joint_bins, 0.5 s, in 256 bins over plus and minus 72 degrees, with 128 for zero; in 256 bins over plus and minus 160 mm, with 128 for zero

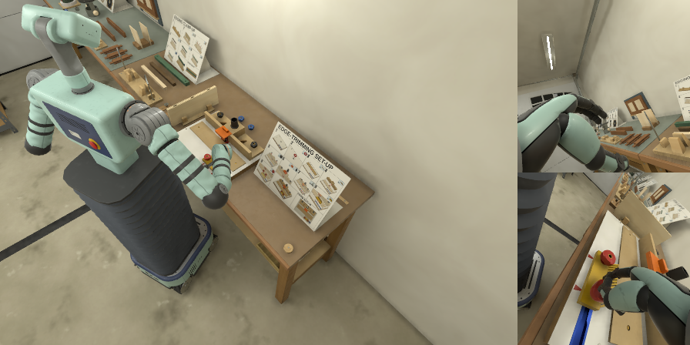R joints -15 56 -25 118 65 -56 -6, 243 -285 70, -9 -11 -99, 65 75 -14, 0, tips 28 66 79, 25 92 102, 4 33 54. L joints -30 18 46 106 102 -23 -35, 252 618 252, 78 14 -61, -46 -54 -71, 60, tips 12 -3 104, 18 -76 105, 4 -76 105. Torso joints 406. Base. Camera -431 -867 1182, 53 29 -80, 47 -88 0

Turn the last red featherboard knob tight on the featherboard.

124 138 132 123 140 139 113 0 128 128 128 128 128 128 128 128 128 128 128 128 128 128 128 128 192 128 128 128 128 128 128 128 128 128 128 128 128 128
